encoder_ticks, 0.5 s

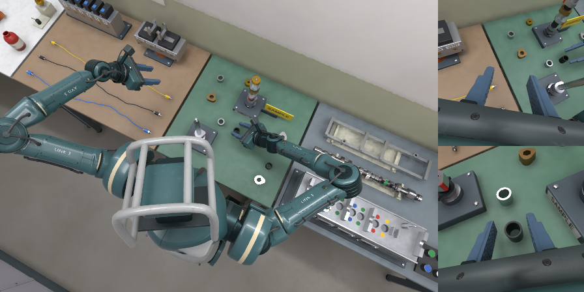R joints 105 35 -136 114 20 2 -115, 420 -12 56, 17 77 -62, 98 -21 0, 46. L joints 24 134 -26 127 -25 33 -42, 387 334 288, 58 -39 -71, -56 -83 -1, 51. Torso joints 395. Base. Camera 35 -111 1162, 24 12 -96, 45 -89 0
3239,2441,503,3343,2273,2071,740,46,2324,3573,1756,3493,1766,2422,1572,51,395,0,0,2048

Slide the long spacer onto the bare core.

3167,2438,530,3307,2247,2063,724,46,2325,3573,1756,3493,1766,2423,1572,51,395,0,0,2048
